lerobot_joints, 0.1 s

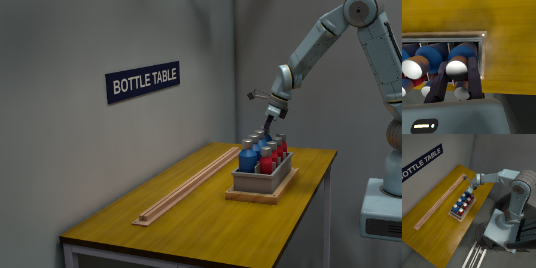R joints -26 17 -39 124 39 31 113, 517 -29 166, 40 7 -91, 18 -98 0, 32. Torso joints 541. Base. Camera 89 1539 515, 38 -90 -22, -92 -38 -4
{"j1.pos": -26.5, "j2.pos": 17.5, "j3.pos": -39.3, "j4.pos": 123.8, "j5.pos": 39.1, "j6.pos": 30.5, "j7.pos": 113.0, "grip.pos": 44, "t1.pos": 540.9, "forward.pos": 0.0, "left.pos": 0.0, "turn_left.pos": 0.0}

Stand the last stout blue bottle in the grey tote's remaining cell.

{"j1.pos": -26.6, "j2.pos": 17.6, "j3.pos": -39.3, "j4.pos": 123.8, "j5.pos": 38.9, "j6.pos": 30.6, "j7.pos": 113.2, "grip.pos": 65, "t1.pos": 540.7, "forward.pos": 0.0, "left.pos": 0.3, "turn_left.pos": 0.0}
